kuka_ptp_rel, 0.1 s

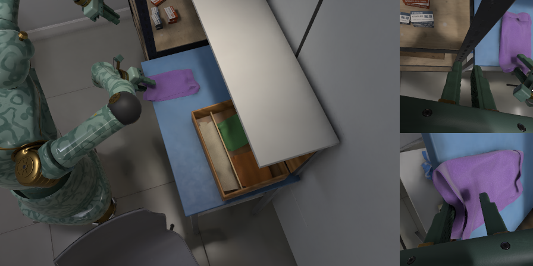R joints 133 2 -119 113 -147 92 8, 562 0 25, 68 -8 -73, 72 -9 69, 36. L joints 139 62 -92 127 -116 87 24, 546 208 202, 55 -24 -80, -34 -94 5, 14. Torso joints 129. Base. Camera 437 -703 1144, 18 35 -92, 89 -45 0

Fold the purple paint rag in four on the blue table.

R: PTP_REL {A1 -0.15, A2 -0.22, A3 -0.10, A4 0.09, A5 -0.19, A6 0.13, A7 0.31}
R: GRIP(24.4)
